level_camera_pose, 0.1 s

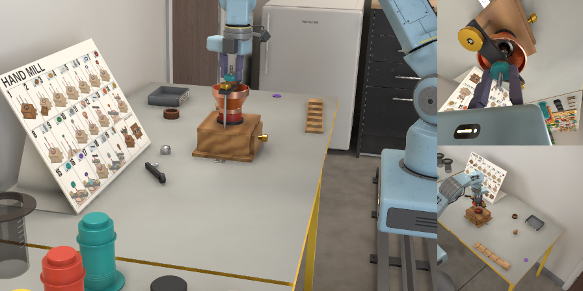R 50 358 1462, 0 100 0, 83 0 -56, 31. Base. Camera 1312, 1 35 94, 100 -2 0
R512590616500600500583500444031 B500500500

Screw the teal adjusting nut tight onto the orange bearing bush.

R511590614501600500550500414025
